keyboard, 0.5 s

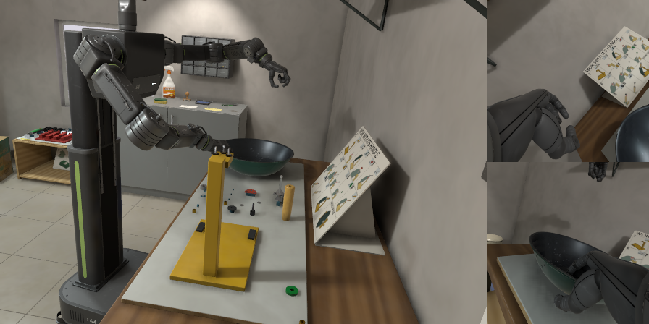R -47 474 1393, 18 86 47, 90 -34 26, 26, tips 13 19 105, 18 57 106, 4 57 105, -10 58 102, -23 58 92. L 171 193 1507, 24 97 -10, -90 26 35, 7, tips 14 -26 90, 15 -54 92, 5 -37 62, -8 -34 55, -18 -32 50. Base. Camera 538, 3 33 94, 100 -8 0

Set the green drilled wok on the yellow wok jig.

R> x19 thumb 0 7 0 index 0 -10 0 middle 0 -9 0 ring 0 -8 0 little 0 -7 0
